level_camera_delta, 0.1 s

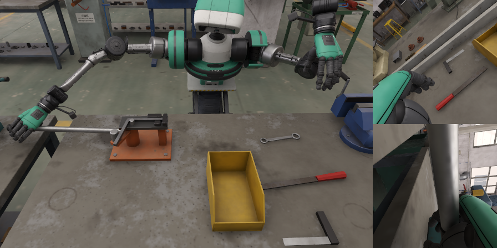R -669 657 712, -71 67 -23, 6 -26 -96, 21, tips 15 29 124, 21 65 125, 4 65 125, -12 65 122, -27 68 109. L 423 381 709, 0 100 -1, -2 1 100, 96, tips 15 12 123, 21 -106 124, 4 -106 125, -13 -107 122, -28 -104 102. Camera 707, 0 64 77, 100 0 0

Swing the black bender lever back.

R511504486506502498485t499509499i500499500m500500500r500500500l500499500 L500500500500500500500
